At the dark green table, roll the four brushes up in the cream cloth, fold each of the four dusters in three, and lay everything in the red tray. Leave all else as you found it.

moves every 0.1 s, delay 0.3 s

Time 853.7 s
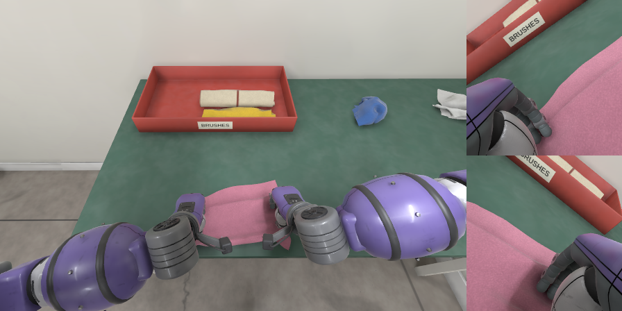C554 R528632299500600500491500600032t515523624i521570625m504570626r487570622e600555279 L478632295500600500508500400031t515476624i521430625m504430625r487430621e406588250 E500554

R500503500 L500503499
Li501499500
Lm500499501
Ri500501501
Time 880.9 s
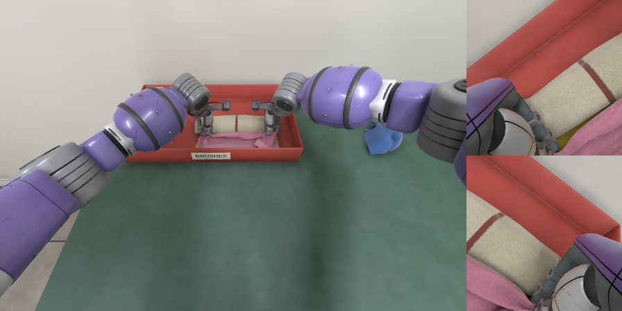C554 R529626368499599485500515599000t514542624i521550626m502550625r487547622e576546299 L478627368500599485500485401000t512455623i522452625m507445626r487453622e432571291 E500554

hold
Rt506534482i497478489m503491495r500501500 L500501499502500500500
Rt504517492i499493497m502499498r500507500 L500501499504500500500
R500499499502500500500t502497499i499507499m501509500r500510500 L500501499505500500500
R500499498504500500500t501489500i499512500m501512500r500513500 L500500500505500500500
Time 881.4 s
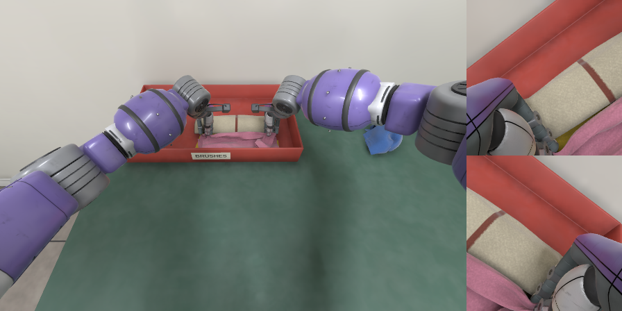C554 R529627368500599486500514599000t514542624i522550626m502550625r487547622e576547299 L478627368500599487500487401000t512455623i522452625m507445626r487453622e432572291 E500554

R500499497505500500500t502486501i499513500m502511501 L500500499505499500500
R500500497505500500500t501490501i500508500m501506501r500506500 L500500499505500500500
R500499497505500500500t500497500i500501499 L500501499505500500500
R500499497505500500500i500498500 L500500500505500500500
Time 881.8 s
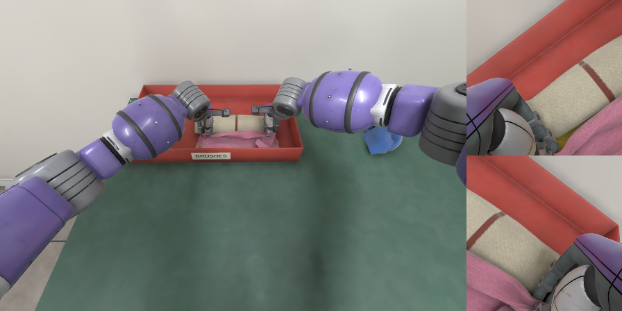C554 R529627368500599490499510599009t515536624i521560625m503560625r487559622e577547298 L479627368500600493500493400000t512455623i522452625m507445626r487453622e430573289 E500554

R500499497505500500500t500501500m500499500 L500500499505500500500
R500500498504500500500 L500501499505500500500
R500500500 L500501499505500500500
R500498502 L500500500505500500500
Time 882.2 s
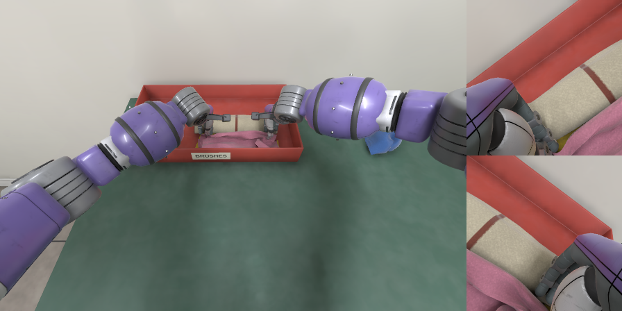C554 R529627367500600498500502600018t515530624i521563626m504563626r487563622e581548296 L478627368500600501500501400000t512455623i522452625m507445626r487453622e428575287 E500554

R500496504 L499500500504500500500
R500493506 L500501499504500500500
R500491507 L500501499505499500500
R500489506e499491504 L500501499505500500500
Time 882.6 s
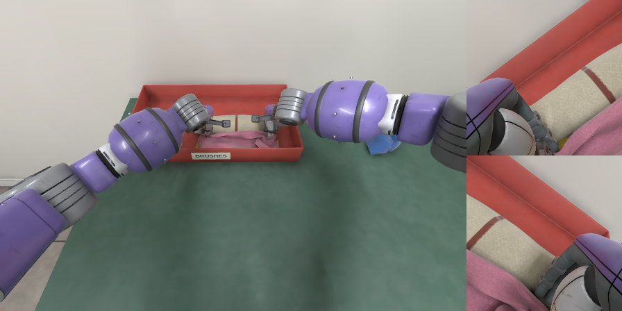C554 R529626368500600500500500600017t515531624i521563626m504563625r487563622e581548296 L479627368500600508500508400000t512455623i522452625m507445626r487453622e426577285 E500554

R500487504499500500500 L500500499505500500500e496501497
R500487501497500500500 L500501499505500500500
R500490500497500500500
hold
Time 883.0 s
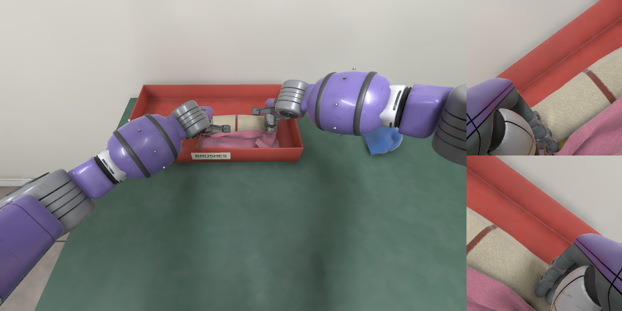C554 R529621370500600499500501600017t515531624i521563626m504563625r487563622e581545297 L478627368500599514500514401000t512455623i522452625m507446626r487453622e425578283 E500554

hold
hold
hold
hold
hold
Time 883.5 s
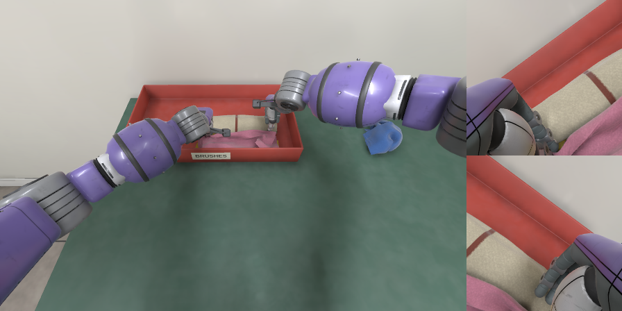C554 R529619370500600496500504600017t515531624i521563626m504563625r487563622e581543298 L479627368500599517500517401000t512455623i522452625m507446626r487453622e424578282 E500554

R497498499499500500500t500501501i500497500m500497500r500497500
R494496498497500500500t500504501i500494500m500495500r500495500
R490494496495500500500t500505500i500494500m500495500r500495500
R488493495493500500500t500506500i500495500m500495500r500495500
R487494495493500500500t500509497i500495498m500497499
R486495495492500499500t500502500i500499500m500499500
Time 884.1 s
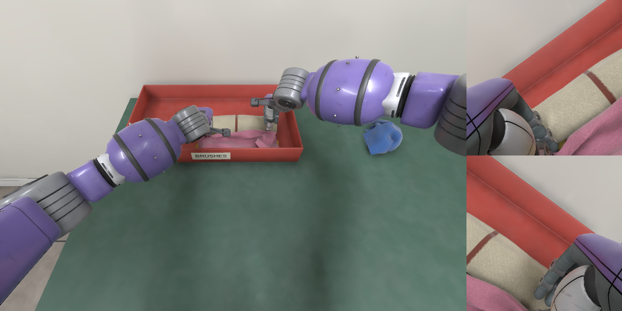C554 R527618369500600493500507600009t515534625i521558626m504558626r487559622e579542299 L478627368500599517500517401000t512455623i522452625m507446626r487453622e424578282 E500554

R486497494492500499500i500501500
R485498494492500500500t500498501
R486500493492500500500
R486501493492500500500
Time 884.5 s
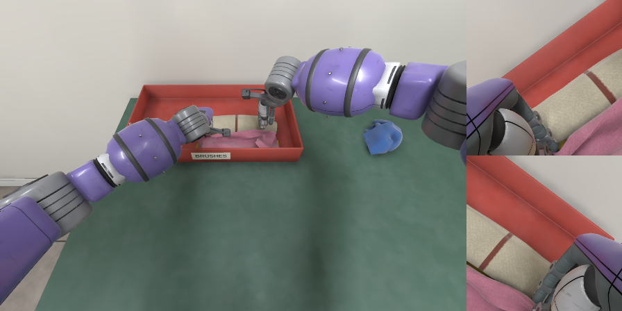C554 R522616366500599483500517599001t515539624i521555625m504556625r487556622e576541301 L478627368500599517500517401000t512455623i522452625m507446626r487453622e424578282 E500554

R485503493493500500500
R486505494494500500500
R487506494494500500500
R488508494493500500500
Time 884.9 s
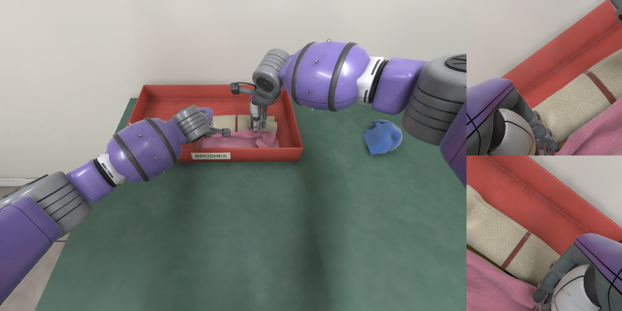C554 R516616363500596472500528596003t515538624i521556625m504556626r487556622e570541303 L479627368500599517500517401000t512455623i522452625m507446626r487453622e424578282 E500554

R491511494493500500500
R494513494494500500500
R497515496496500500500
R500515497
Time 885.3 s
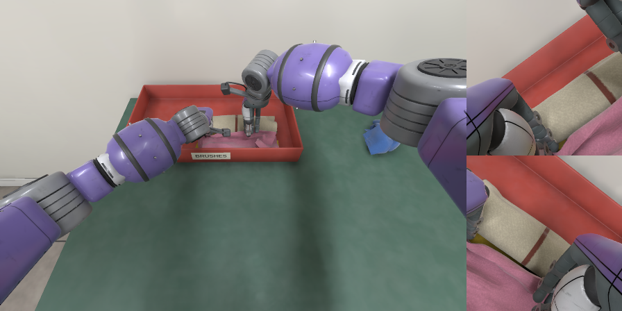C554 R511619360500593463500537593003t515538624i521556625m504556626r487556622e564543304 L479627368500599517500517401000t512455623i522452625m507446626r487453622e424578282 E500554

R504513497499500500500
R508510497e505501499
R513506498
R516503499
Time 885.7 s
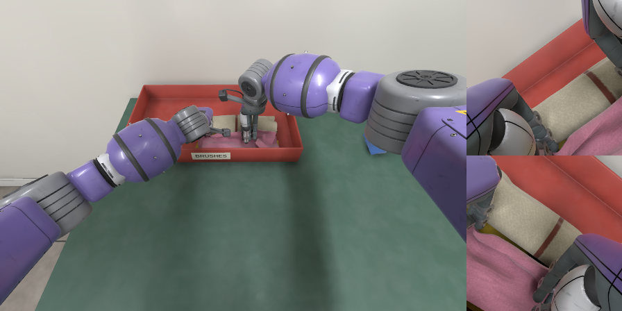C554 R510624358500591458500542591003t515538624i521556625m504556626r487556622e560547304 L479627368500599517500517401000t512455623i522452625m507446626r487453622e425578282 E500554

R517502499
R516501499
R516500499
R516500499
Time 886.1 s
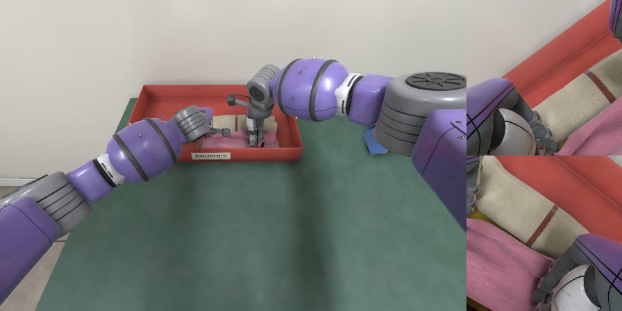C554 R516627357500591458500542591003t515538624i521556625m504556626r487556622e565547303 L479627368500599517500517401000t512455623i522452625m507446626r487453622e424578282 E500554

R516501499
R517501499
R516500499
R517500500
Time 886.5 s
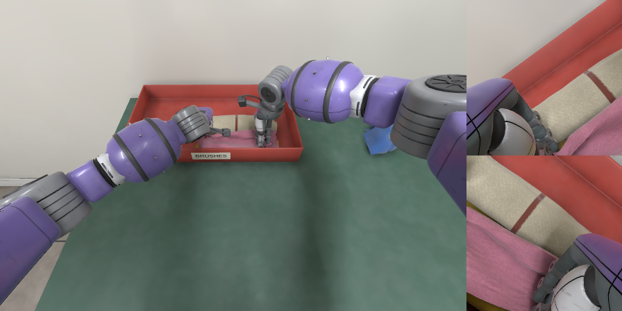C554 R523627357500591458500542591003t515538624i521556625m504556626r487556622e570547301 L479627368500599517500517401000t512455623i522452625m507446626r487453622e424578282 E500554

R516498500
R515497500
R512492501
R509489502501500500500e509490499
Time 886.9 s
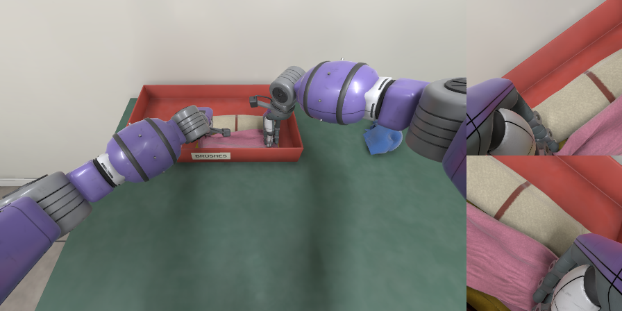C554 R530627357500591458500542591003t515538624i521556625m504556626r487556622e575547299 L479627368500599517500517401000t512455623i522452625m507446626r487453622e424578282 E500554

R504486502502500500500
R502485501503500500500
R499484501
R499487501502500500500
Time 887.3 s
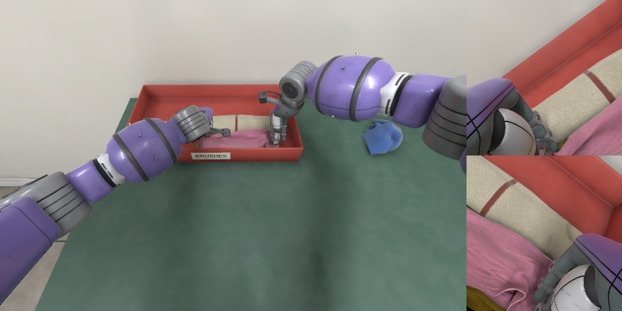C554 R534623357500591459500541591003t515538624i521556625m504556626r487556622e579544299 L479627368500599517500517401000t512455623i522452625m507446626r487453622e424578282 E500554

R499490501
R499493501501500500500
hold
hold
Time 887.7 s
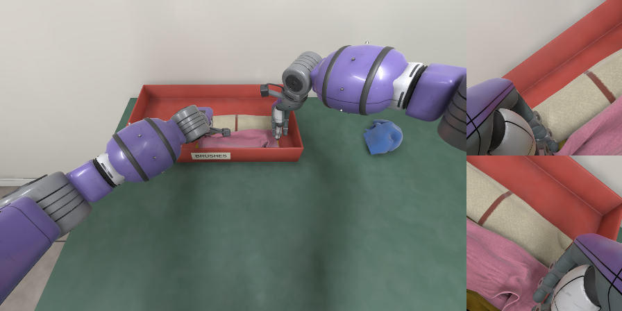C554 R533617357500593462500538593003t515538624i521556625m504556626r487556622e581541298 L479627368500599517500517402000t512455623i522452625m507446626r487453622e424578282 E500554

R500500500
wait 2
R496500500
R492500500499500500500
R488501500498500500500
R486502500497500500500
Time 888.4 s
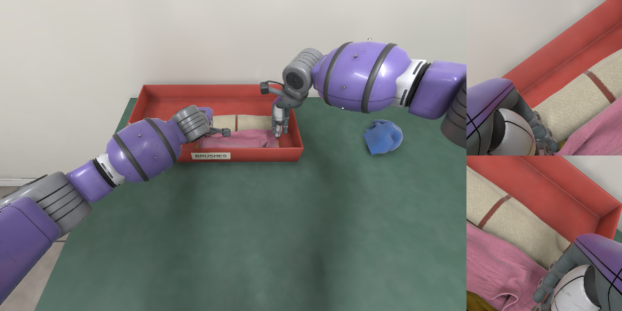C554 R533616358500593463500537593003t515538624i521556625m504556626r487556622e581540298 L479627368500599517500517401000t512455623i522452625m507446626r487453622e424578282 E500554

R484503500497500499500
R484503500498500499500
R484503499498500500500
R485504499497500500500
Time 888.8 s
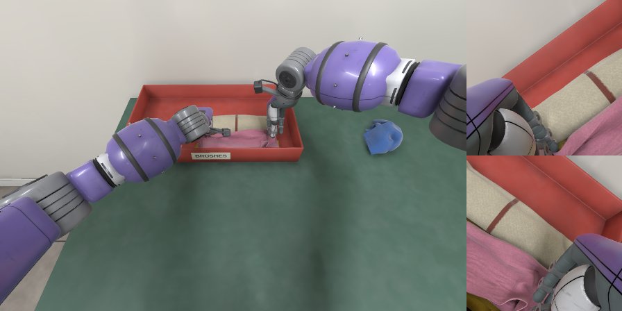C554 R529616358500592460500540592003t515538624i521556625m504556626r487556622e577541300 L479627368500599517500517401000t512455623i522452625m507446626r487453622e424578282 E500554

R485505499
R484506499498500500500
R485508498
R487509498e488502502
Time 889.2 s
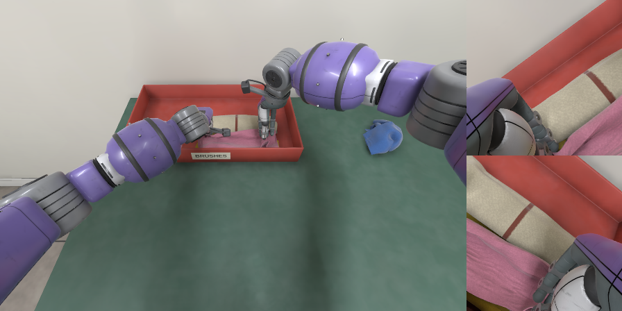C554 R522618357501590457500543590003t515538624i521556625m504556626r487556622e571543302 L479627368500599517500517401000t512455623i522452625m507446626r487453622e424578282 E500554

R490512497
R494513498499500500500
R500515497
R506512498
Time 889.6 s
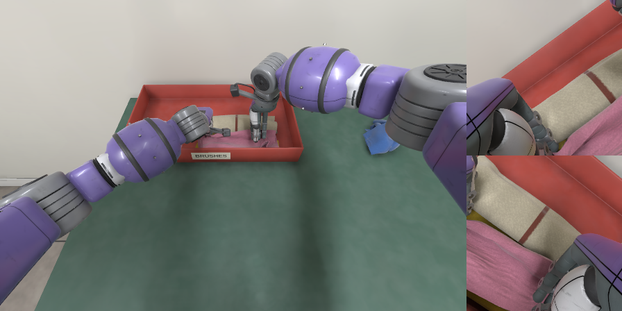C554 R516621356501589455500545589003t515538624i521556625m504556626r487556622e564545303 L479627368500598517500517402000t512455623i522452625m507446626r487453622e424578282 E500554

R512509498
R515505499
R516501499
R516500499
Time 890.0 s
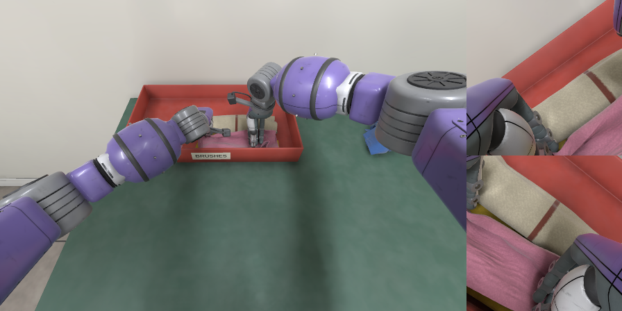C554 R516627355501589454500546589003t515538624i521556625m504556626r487556622e565548302 L479627368500599517500517401000t512455623i522452625m507446626r487453622e424578282 E500554

R516500499
R517501499
R516501499
R516501500
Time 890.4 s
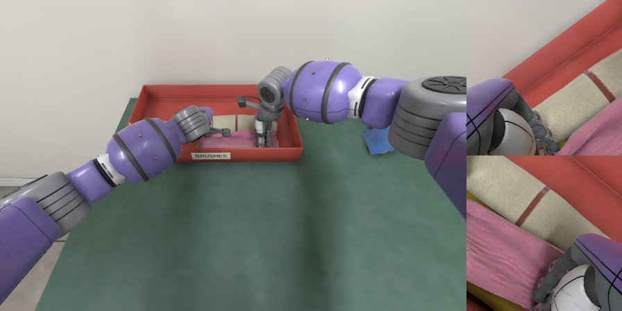C554 R523628355501589454500546589003t515538624i521556625m504556626r487556622e570548301 L479627368500599517500517401000t512455623i522452625m507446626r487453622e424578282 E500554

R516501500
R516501499e511496497
R516499499
R515497500
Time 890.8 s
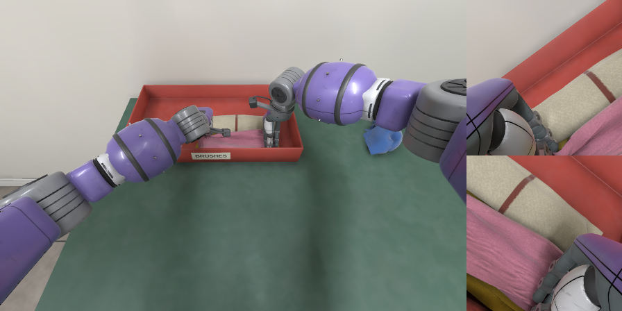C554 R529628355501589454500546589003t515538624i521555625m504556626r487556622e573548300 L479627368500599517500517401000t512455623i522452625m507446626r487453622e424578282 E500554

R512493501
R509489502
R504485502501500500500
R500484502502500500500
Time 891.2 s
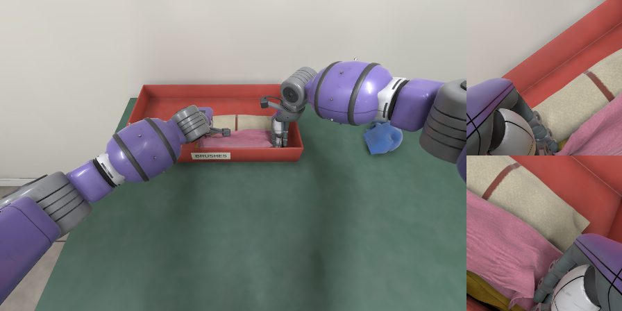C554 R536627354501589454500546589003t515538624i521555625m504556626r487556622e579546298 L479627368500599517500517401000t512455623i522452625m507446626r487453622e424578282 E500554

R498484502503500500500
R496485502503500500500
R494487501
R493488501501500500500
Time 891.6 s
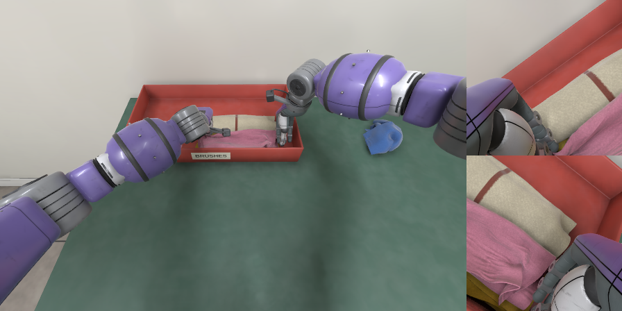C554 R538622355501590456500544590003t515538624i521555625m504556626r487556622e581543298 L479627368500599517500517401000t512455623i522452625m507446626r487453622e424578282 E500554

R494492501501500500500
R496495501
hold
hold
